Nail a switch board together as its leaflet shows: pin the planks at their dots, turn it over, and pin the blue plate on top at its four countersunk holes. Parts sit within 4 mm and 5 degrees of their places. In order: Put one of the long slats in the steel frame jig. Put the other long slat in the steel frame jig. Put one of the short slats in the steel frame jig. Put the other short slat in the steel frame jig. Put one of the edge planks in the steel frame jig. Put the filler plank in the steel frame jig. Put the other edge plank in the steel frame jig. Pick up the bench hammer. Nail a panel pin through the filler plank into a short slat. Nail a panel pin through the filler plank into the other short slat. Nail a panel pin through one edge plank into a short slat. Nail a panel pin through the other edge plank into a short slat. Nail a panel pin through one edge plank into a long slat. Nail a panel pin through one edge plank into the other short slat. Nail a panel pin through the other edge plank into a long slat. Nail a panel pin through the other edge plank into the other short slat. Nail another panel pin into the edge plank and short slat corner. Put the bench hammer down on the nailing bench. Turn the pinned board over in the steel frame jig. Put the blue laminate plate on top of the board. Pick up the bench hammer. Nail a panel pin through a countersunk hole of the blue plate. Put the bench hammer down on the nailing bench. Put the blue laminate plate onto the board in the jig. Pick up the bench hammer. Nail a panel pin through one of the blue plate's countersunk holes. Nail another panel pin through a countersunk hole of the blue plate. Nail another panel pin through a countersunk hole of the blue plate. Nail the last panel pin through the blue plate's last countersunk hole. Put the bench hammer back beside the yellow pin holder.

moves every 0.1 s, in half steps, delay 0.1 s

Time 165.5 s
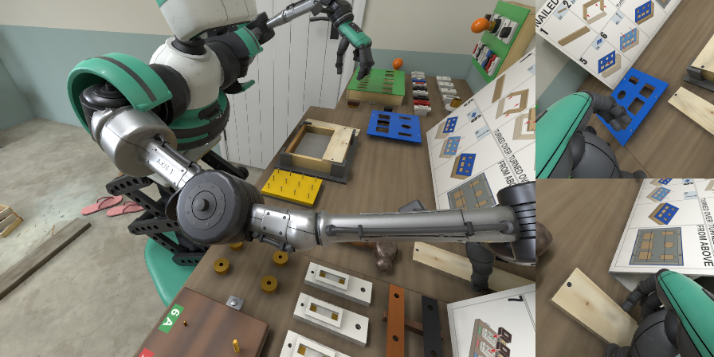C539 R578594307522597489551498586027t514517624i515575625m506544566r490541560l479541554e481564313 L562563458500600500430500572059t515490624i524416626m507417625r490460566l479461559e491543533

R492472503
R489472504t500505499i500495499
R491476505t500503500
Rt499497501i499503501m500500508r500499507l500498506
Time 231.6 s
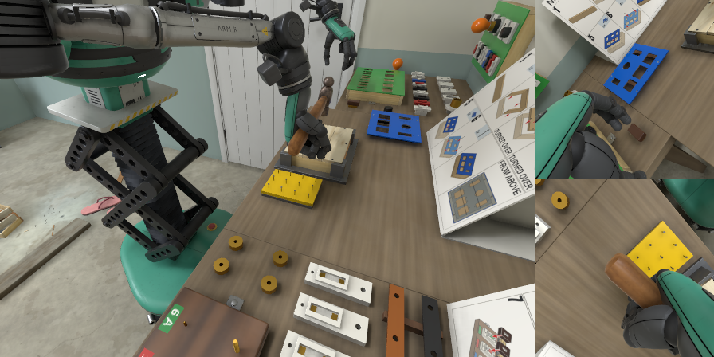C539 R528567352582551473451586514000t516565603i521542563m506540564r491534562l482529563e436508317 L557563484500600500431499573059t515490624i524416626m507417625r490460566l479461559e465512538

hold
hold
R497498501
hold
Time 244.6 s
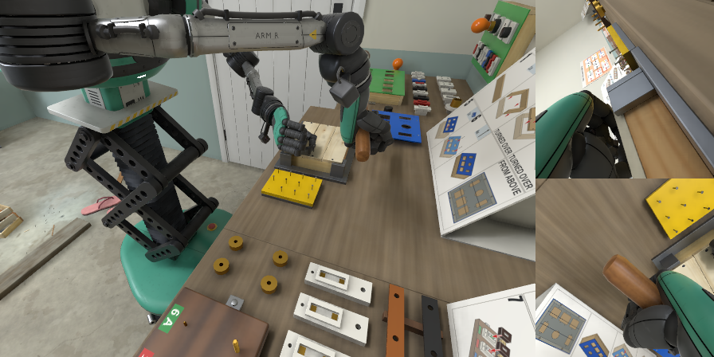C539 R554561349591541492462589526000t517565603i521542563m506541564r491534561l482529563e442513324 L524581378589515457544500590000t518462606i519450607m506457570r490459563l479460557e475562502

L497502497490500509500t500499500r500500499
L496504494481500514500m500500499l500500499
L497506497484500512500
L498504499
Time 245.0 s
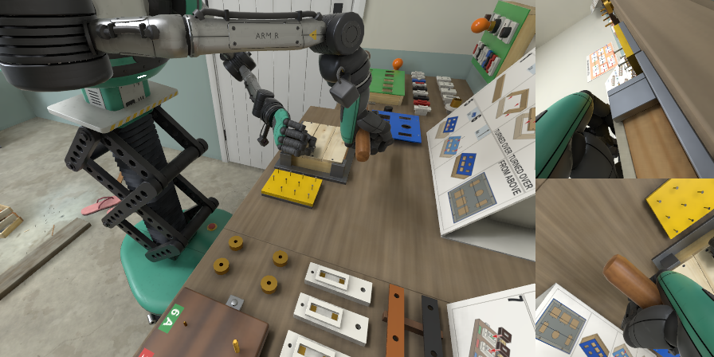C539 R554561349591541492462589526000t517565603i521542563m506541564r491534561l482529563e442513324 L524582377588517456543510590000t518462606i519450607m506457570r490459562l479460556e472565501

L500504500
L498506499
L500506500
L499508502
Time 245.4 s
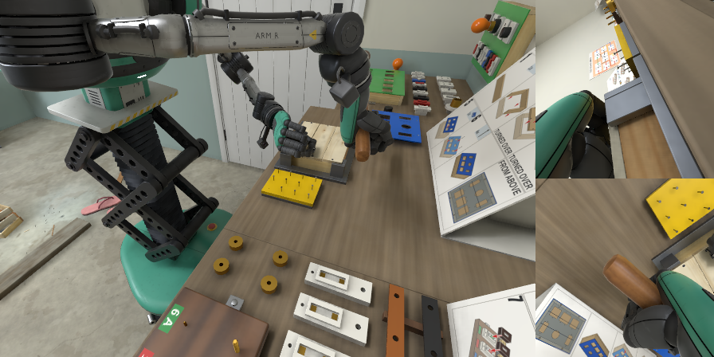C539 R554561349591541492462589526000t517565603i521542563m506541564r491534561l482529563e442513324 L524583377588517455543511589000t517462606i519449607m506457570r490459562l479460556e469568500

L499508502
L500508500
L500510500
L498512499
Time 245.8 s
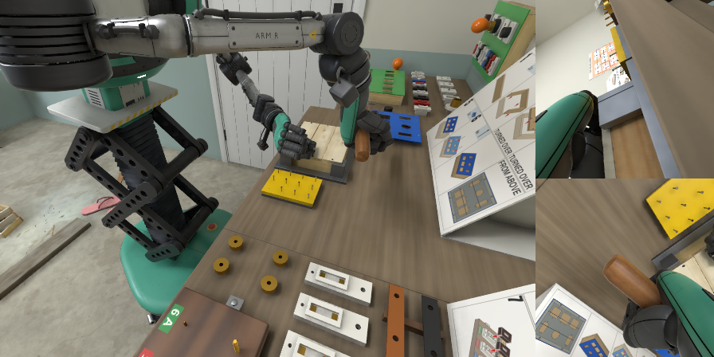C539 R554561349591541492462589526000t517565603i521542563m506541564r491534561l482529563e442513324 L524585377588517455543511589000t517461606i519449607m506457570r490459562l479460556e468569500

hold
L499508502
hold
hold
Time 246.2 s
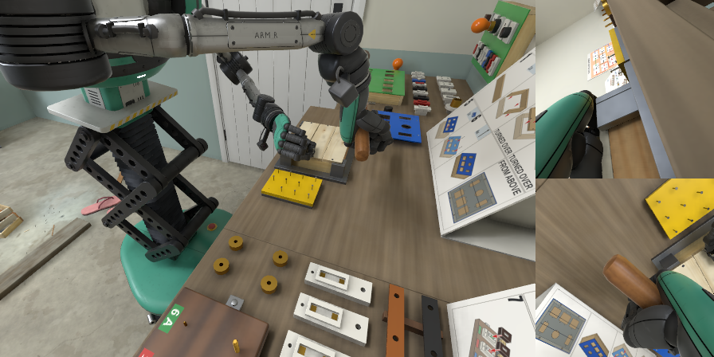C539 R554561349591541492462589526000t517565603i521542563m506541564r491534561l482529564e442513324 L524586377588518455543511589000t516461606i519449607m506457570r490459562l479460556e468568500

hold
R466492483496502505500
R429486462488504508500 L500508500
R400480443481506509500
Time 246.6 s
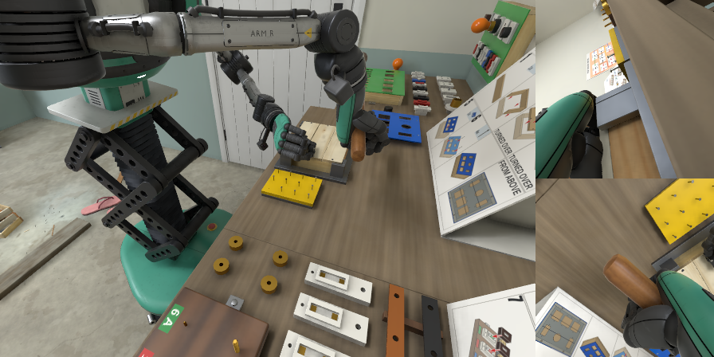C539 R550561347590542490461589522000t517565603i521542563m506541564r491534561l482529564e441512322 L524586377588519456543511590000t516461606i519449607m506457570r490459562l479460556e469568500

R393480440481506509500t503519480i499500500m499500500r499504498
R404484445483506510500t503519479i499499500m498500501r499504499
R423488457487504510500t503519478i499499499m497500501r499504499
R456492476493504506500t504518478i499497498
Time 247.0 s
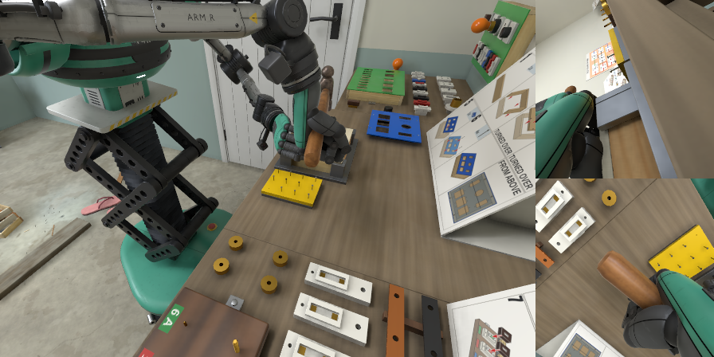C539 R530558336588544480457590509000t516566601i521543563m505540565r490536562l482530564e427507311 L524586377588519456543510590000t516461606i519449607m506457570r490459562l479460556e469568500

R483512488t503518478i498496498m499500499r499502496e488498493
R495604487t503518477m501500498r499501494e499534497
R492670483e505562502
R493556495
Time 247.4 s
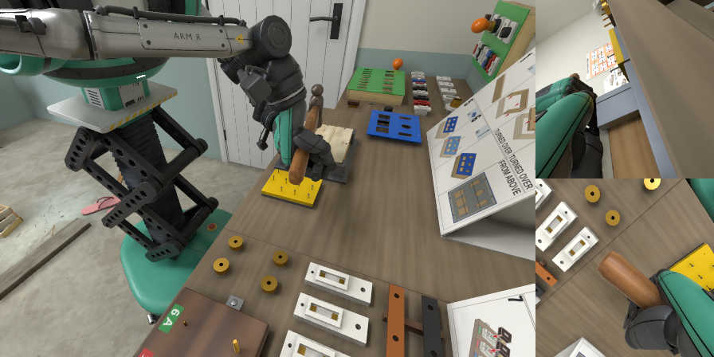C539 R525570332587544477456590507000t516566599i520542563m504540564r490536562l482529564e424508308 L524586377588519456543511590000t516461606i519449607m506457570r490459562l479460556e469568500

R503380512i501500500m501500499r500502497
R505356518t504518477m502501499r500503496
R508446512508498501500t504518476i502499500m503501499r500502495
R546510524515496500500i501498499r500502494
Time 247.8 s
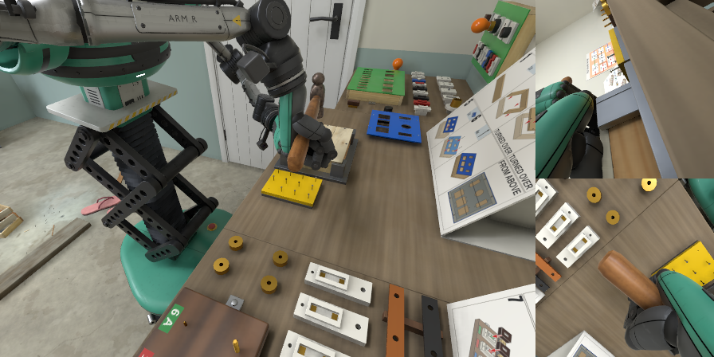C539 R525558334587544477456590507000t516566598i521542563m505540564r491536562l482529564e423506308 L524586377588519456543511590000t516461606i519449607m506457569r490459562l479460556e469568500

R591510546527496494500t504517476i501497499m503501499r500501493
R612504564532494492500t504517475i500496498m502501498e576518555
R605502564532494492500i499496498r499501493
R583502549527496494500
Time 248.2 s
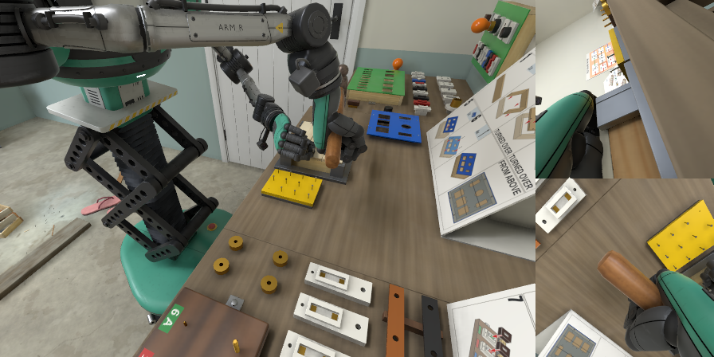C539 R543561343589543486459590517000t517566598i521542563m507540564r491535561l482529564e434509316 L524586377588519456543511590000t516461606i519449607m506457569r490459562l479460556e469568500

R559500535522496494500
R531500518
hold
hold
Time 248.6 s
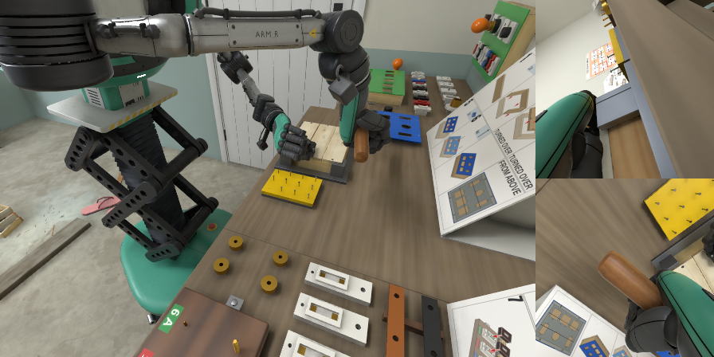C539 R553561349591542491462589525000t517566597i521541562m507540563r490535560l482529564e442513324 L524586377588519456543510590000t516461606i519449607m506457569r490459562l479460556e469568500

hold
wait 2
R502498501
hold
R502498501
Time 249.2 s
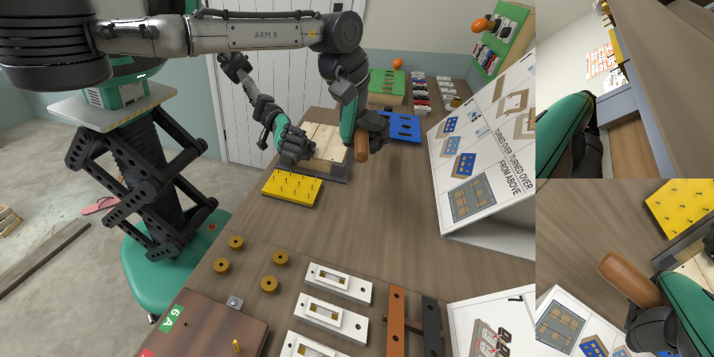C539 R553561349591541492462589525000t517566597i521541562m507540563r490535560l482529564e442513324 L524586377588519456543510590000t516461606i519449607m506457569r490459562l479460556e469568500

R502498501
hold
hold
hold
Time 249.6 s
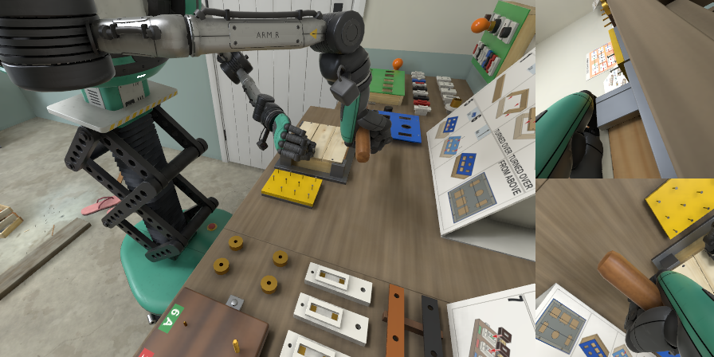C539 R554561349591541492462589525000t517566597i521541562m507540563r490535560l482529564e443513324 L524586377588519456543510590000t516461606i519449607m506457569r490459562l479460556e469568500

Li500501500
Lt500499500i500501500
Lt500501500i500499500
Lt500502500i500498500
Lt501503500i500497500
Lt501504500i500496500
Lt501509500i498489500m500500502r500500502l500500501
Lt502509501l500500502
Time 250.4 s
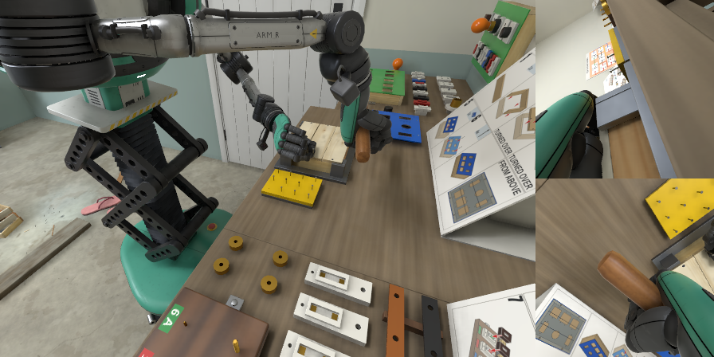C539 R554561349591541492462589525000t517566597i521541562m507540563r490535560l482529564e443513324 L524586377588519456543510590000t515463605i519446607m506457569r490459562l479460556e469568500

Lt503508501i499494500m500500502l500501503
Lt504505501i500499500m500500502r500500502
Lm500500502
Lt505502501m500500502
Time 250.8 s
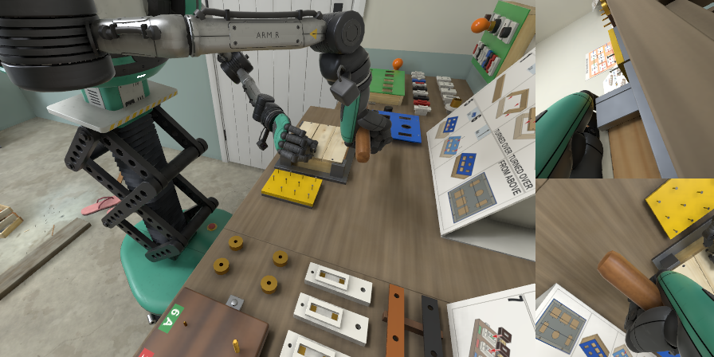C539 R554561349591541492462589525000t517566597i521541562m507540563r490535560l482529564e443513324 L524586377588519456543510590010t516472606i518437607m506457572r490459565l479461559e469567500

L500504500r500501501
L499498502498500499500t505501501l500500501
L490492509
L470486518498498499500t504500500
L458476525500490496500
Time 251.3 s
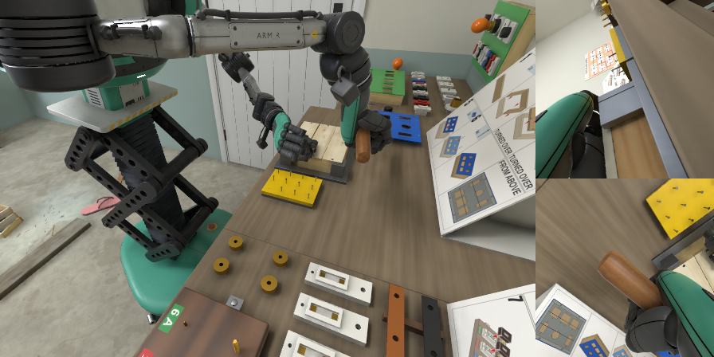C539 R554561349591541492462589525000t517566597i521541562m507540563r490535560l482529564e443513324 L524585378588520456543510590010t518472607i518438607m506457574r490460566l478461560e470566501

L459462530503478493500t501499500
L467454531506470492500t498497500
L474454530508466492500t497496500
L479458528508466492500
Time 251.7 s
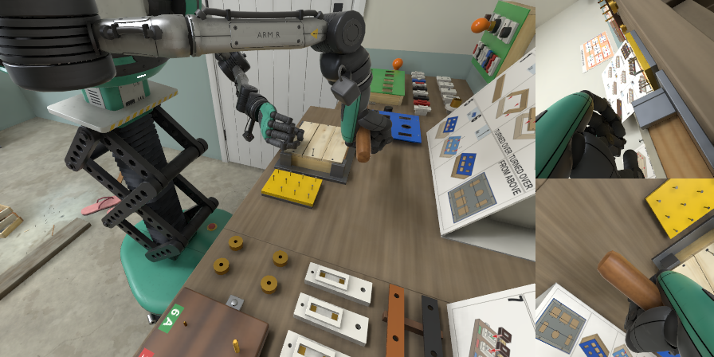C539 R554561349591541492462589525000t517566597i521541562m507540563r490535560l482529564e443513324 L517579384593517468531507595009t520471607i518438607m506457574r490460566l478461560e466567505

L480462526506468492500e488516484
L481466522505474493500e489514484
L488474517504480495500
L493484512503488497500
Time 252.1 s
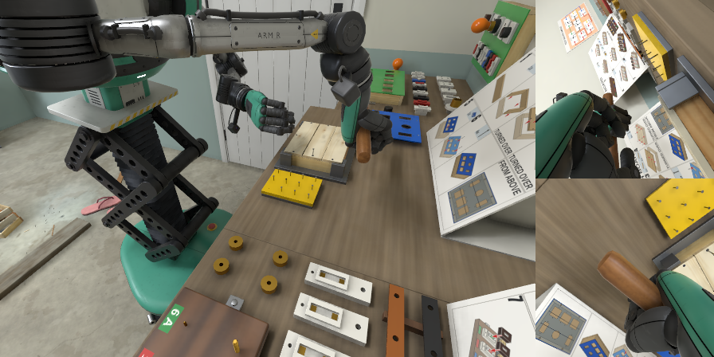C539 R554561349591541492462589525000t517566597i521541562m507540563r490535560l482529564e443513324 L513571390598513489511501599006t518468607i518438607m506457574r490460566l478461560e463570503

L496494505501494498500
L497498501
hold
hold
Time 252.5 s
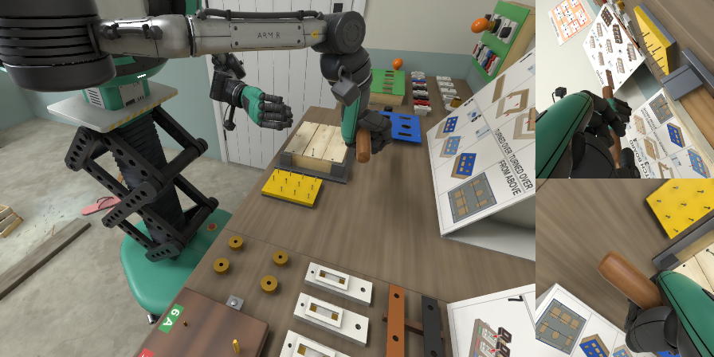C539 R554561349591541492462589525000t517566597i521541562m507540563r490535560l482529564e443513324 L512569392599512495505500600006t518468607i518438607m506457574r490460566l478461560e462571501

hold
hold
L498498499
hold
hold
L498500499
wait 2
R462490483504502502500
R425484467502504505500
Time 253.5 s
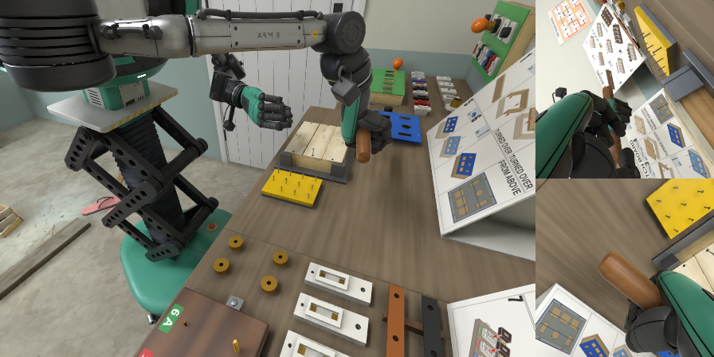C539 R554561349591541492462589525000t517566597i521541562m507540563r490535561l482529564e443513324 L512569391599512495505500600006t518468607i518438607m506457574r490460566l478461560e462571501

R393476451502506505500
R385474448501506507500e412476431
R396478453501506507500
R418482464502504505500
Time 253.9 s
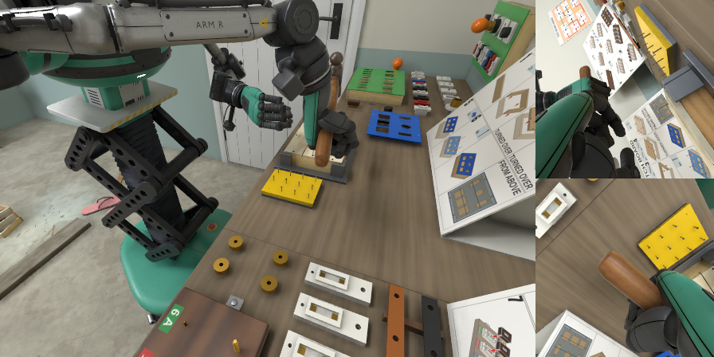C539 R533557339589544487460589524000t517566597i521541562m507540563r490535560l482529564e428510312 L512569391599512495505500600006t518468607i518438607m506457574r490460566l478461560e462571501

R452492479503504503500
R481516488498502505500
R498636480465502515500
R498720469441500525500e579560548
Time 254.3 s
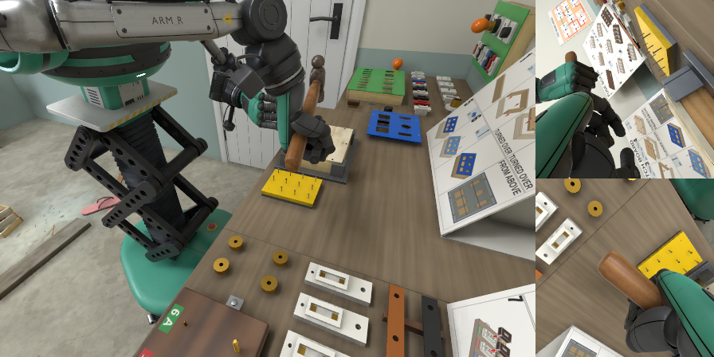C539 R525559335588545483459589520000t517566597i521541562m507540563r490535560l482529563e419508306 L512569391599512495505500600006t518468607i518438607m506457574r490460566l478461560e462571501

R494572493485500509500i500501501m499500500r500503498e523514512
R500362520541500487500t504517475m498500501r499504499e454458471
R497440507514500493500m497501501r499504499e483482488
R491624485466498513500r499503498e549540532
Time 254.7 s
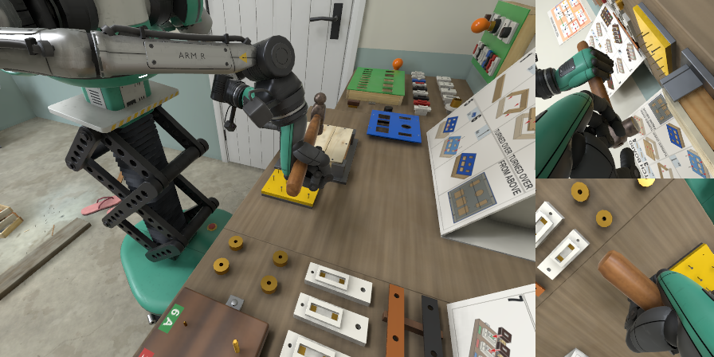C539 R526564334587546480457589516000t516566597i521542563m505540564r490536562l482530564e423511308 L513569391599512495505500600006t518468607i518438607m506457574r490460566l478461560e462571501

R493566495490500509500t505516474i500500501m500500501r499503496e518520510
R507370518539500486500i500499501m502500501r499501494e455464474
R503442503514500493500m503500500r499501492e485482489
R491624485467498512500r500500495e551540533
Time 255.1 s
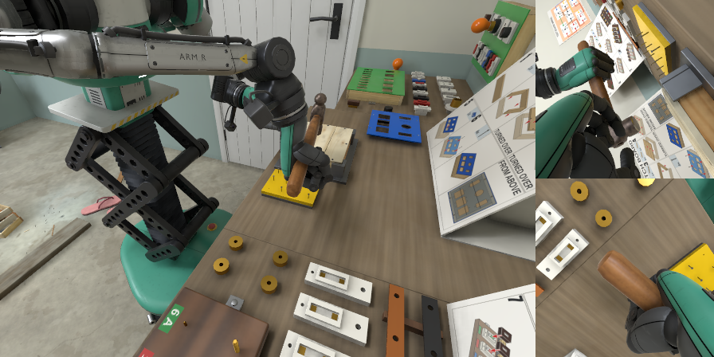C539 R526565334587546480457589516000t516566596i520542563m504540564r490538562l482529564e423511308 L513569391599512495505500600006t518468607i518438607m506457574r490460566l478461560e462571501

R491566496490500509500t505516474r500501493
R506368520539500486500m503499501r500501493
R502444505511500494500i500499501r500501492e483480488
R492626483464498513500r500501492e551536533 L493496501
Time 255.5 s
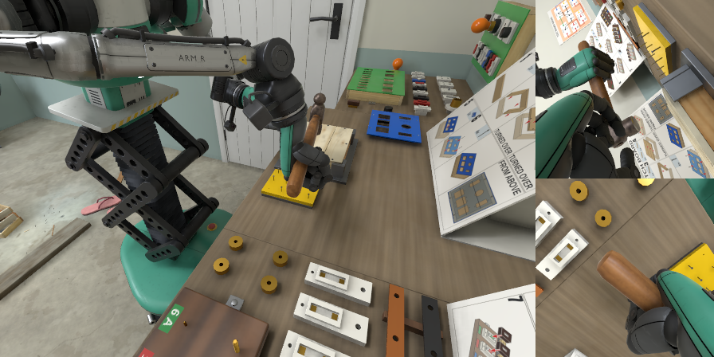C539 R526565334587546481457589517000t516566596i521542563m505540563r490536561l482529563e423511308 L513569391599512495505500600006t518468607i518438607m506457574r490460566l478461560e462571501

R492564494488500508500i500498502r499501493e519518511
R506352522546500485500i500500501m500500501r499503498e448462469
R501330522m499501501r498504499
R500442515518498495500r498504499
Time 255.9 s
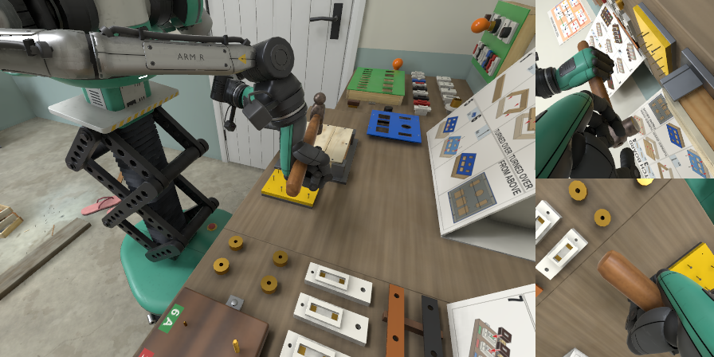C539 R526563334587545482458589519000t516566596i521542563m505540563r491535561l482529564e423511308 L513569391599513495505500600006t518468607i518438607m506457574r490460566l478461560e462572501

R540522524504496502500m500500502
R596510544510496498500t505516474i500500502m502499502r499503497
R618494556517496496500m503499502r500502495
R608490558519494495500i500499502r500501493l503500497
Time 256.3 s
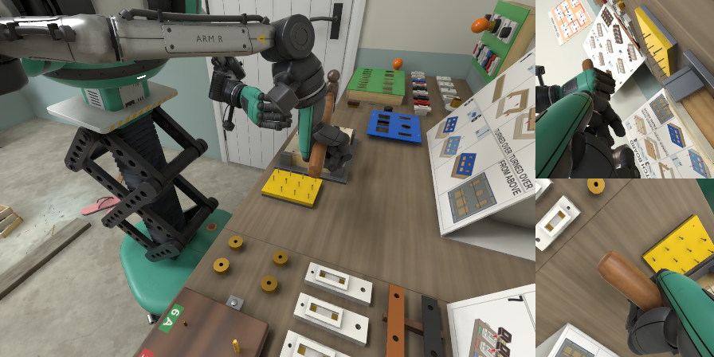C539 R537564340588545486458588521000t516566596i520542563m505540563r490537562l482530564e428510311 L512569391599512495505500600006t518468607i518438607m506457574r490460566l478461560e462572501

R582488547517494496500
R557490534514496497500
R531494518i500500501m500500501r500502497
Rr500503496
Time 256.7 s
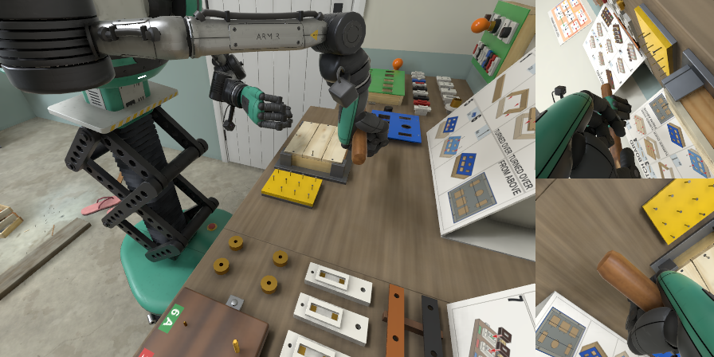C539 R553562349589545492459587526000t516566596i520542563m505540563r490536561l482530563e442513324 L512569391599512495505500600006t518468607i518438607m506457574r490460566l478461560e462572501

Rm501499501
Ri501500502m502499502r499502495
Rt505515473m503499502r499501494
Ri501499502r498501493
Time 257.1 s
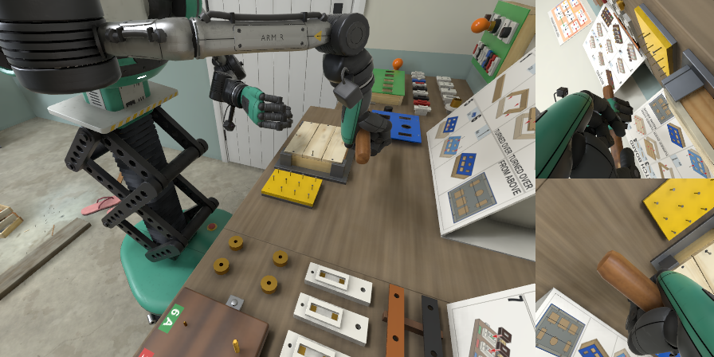C539 R554563349589544492459587527000t516566596i521542563m505540563r490536561l483530563e443514325 L512569391599512495505500600006t518468607i518438607m506457574r490460566l478461560e462572501

R497496501
R497494501
hold
hold
hold
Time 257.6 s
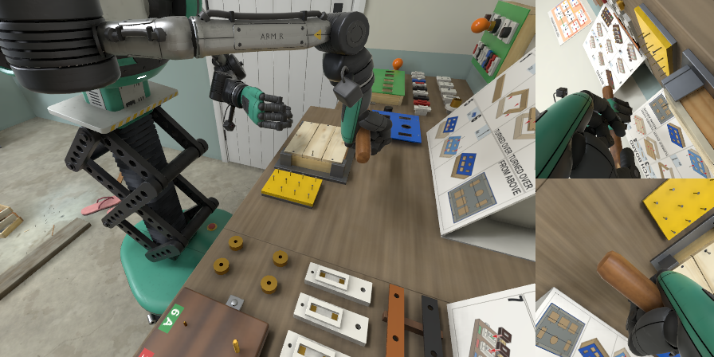C539 R554562349589544492459587526000t516565596i521541563m505540563r490536561l482530563e443514325 L512569391599512495505500600006t518468607i518438607m506457574r490460566l478461560e462572501

R460502482502502501500e472488468
R422508464497506503500e443484440
R391512446492508503500
R384516445492508503500
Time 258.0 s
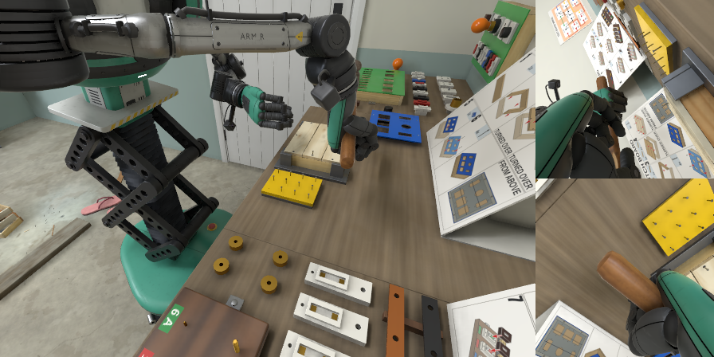C539 R545563345589544488460588524000t516565596i521541563m505540563r490536561l482529563e438511319 L512569391599512495505500600006t518468607i518438607m506457574r490460566l478461560e462571501

R395514450494508504500
R416506463498508504500
R451474483508504501500
R480468496513502499500
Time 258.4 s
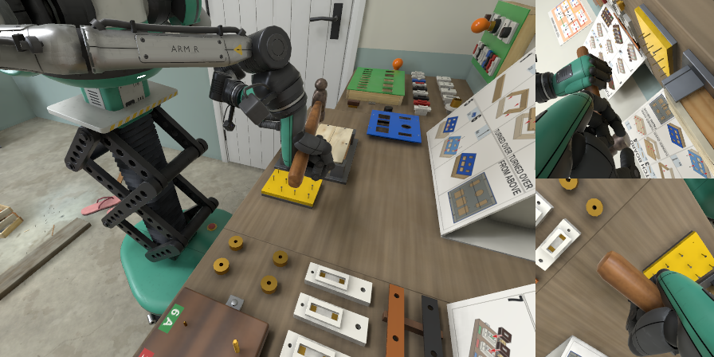C539 R525566335588544480460589520000t516565596i521541563m505540563r490536561l482529563e422511308 L512569391599512495505500600006t518468607i518438607m506457574r490460566l478461560e462572501

R497586486480502511500e533518519
R498700471447500521500e576552546
R497570492485500509500i499501501m500500501r500503498
R502366520541500487500m501500502r501504498
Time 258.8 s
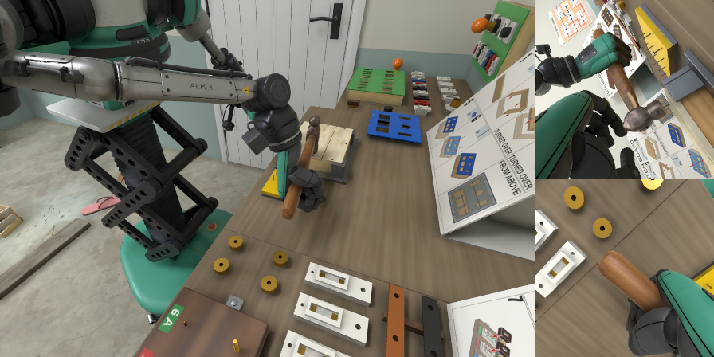C539 R524586331584546472453588503000t516565596i521541563m505539563r490535561l482529563e426514310 L512569391599512495505500600006t518468607i518438607m506457574r490460566l478461560e462571501

R497440507513500495500
R491622485467498512500m503500502r501503496e553538534
R495564496490500509500m503500503r500502494e519514511
R507370518539500486500i500500502m503499503r498501493e457460474
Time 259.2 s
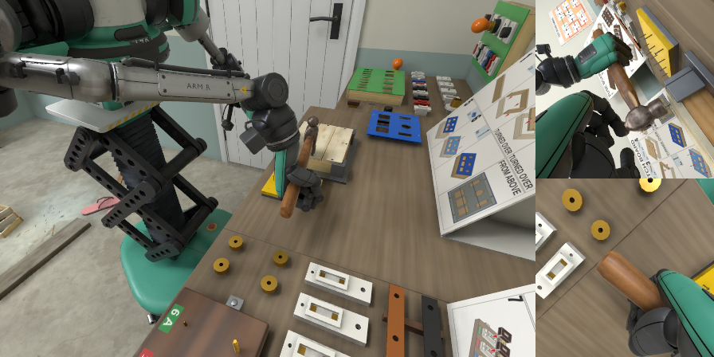C539 R523586332584546472453588505000t516565596i520542563m505540563r492537562l483529562e426515310 L511568391599512495505500600006t518468607i518438607m506457574r490460566l478461560e462571501

R502442505513500495500e486480492
R492622483467498512500i501500501m501499501r498500496e551540533
R491562496488500508500m501500502r498502495e521520511
R505370519539500486500i501499501m501499502r498501494e454464471
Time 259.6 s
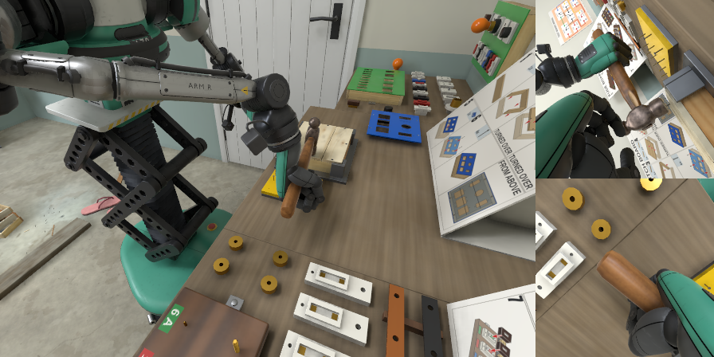C539 R524587332584547472453588505000t516565596i521542563m505540563r490536561l483529562e426514310 L511569391599512495505500600006t518468607i518438607m506457574r490460566l478461560e462571501

R502440505513500495500m502499502r498501493
R492624483466498513500i500499502m503498503r499501492
R493562497488498508500r500501492
R506370520539500486500i500500501m501500501r501502498e455460474
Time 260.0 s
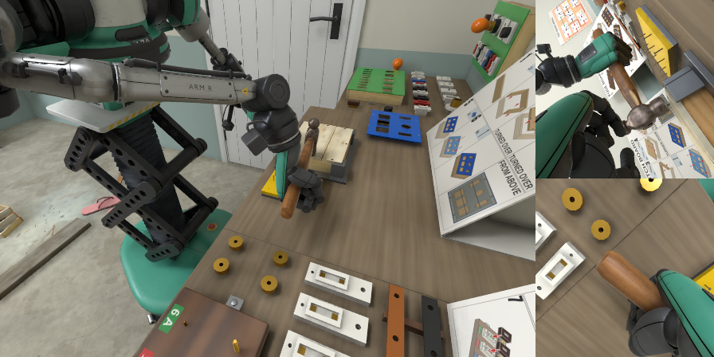C539 R524587332584547472452588504000t516565596i521542563m505539563r490535561l482529562e426515310 L511568391599512495505500600006t518468607i518438607m506457574r490460566l478461560e462572501

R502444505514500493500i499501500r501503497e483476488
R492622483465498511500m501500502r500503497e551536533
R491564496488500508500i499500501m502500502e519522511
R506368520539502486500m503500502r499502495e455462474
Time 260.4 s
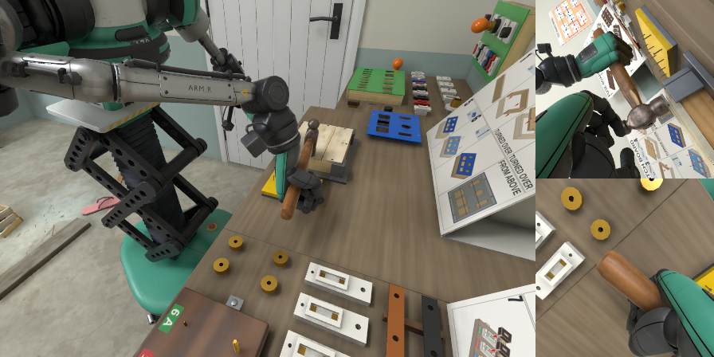C539 R524587332584546472453588504000t516565596i520542563m505540563r491536562l483529562e426515310 L511569391599512495505500600006t518468607i518438607m506457574r490460566l478461560e462572501

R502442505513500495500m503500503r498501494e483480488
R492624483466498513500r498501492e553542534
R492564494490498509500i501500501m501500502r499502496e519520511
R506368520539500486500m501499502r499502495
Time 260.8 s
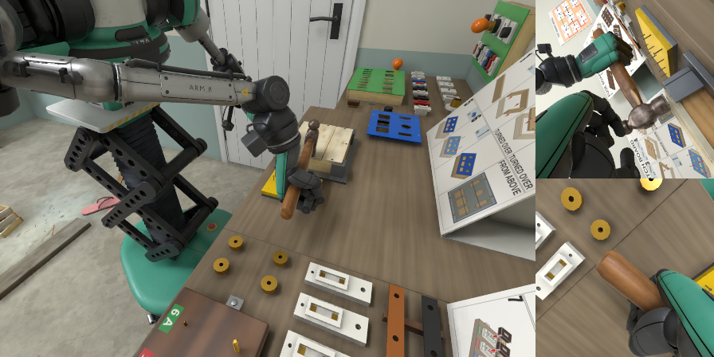C539 R524587332584547472453588505000t516565596i520542563m505540563r490536561l482529562e427515310 L511569391599512495505500600006t518468607i518438607m506457574r490460566l478461560e462572501

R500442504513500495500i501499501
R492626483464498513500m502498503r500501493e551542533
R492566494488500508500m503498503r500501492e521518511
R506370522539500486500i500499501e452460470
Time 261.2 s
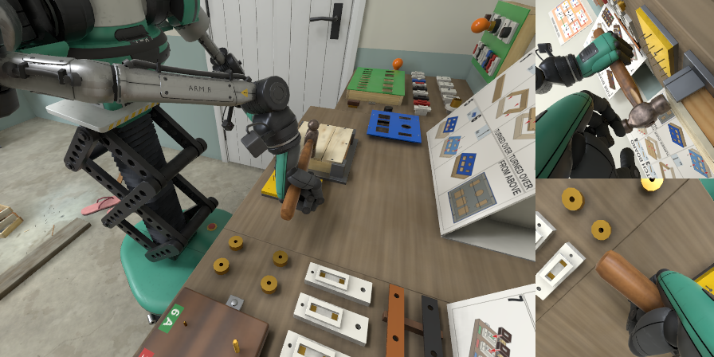C539 R524587331584546472453588504000t516565596i521542563m505540563r491536561l482529562e426515310 L511568391599512495505500600006t518468607i518438607m506457574r490460566l478461560e462571501

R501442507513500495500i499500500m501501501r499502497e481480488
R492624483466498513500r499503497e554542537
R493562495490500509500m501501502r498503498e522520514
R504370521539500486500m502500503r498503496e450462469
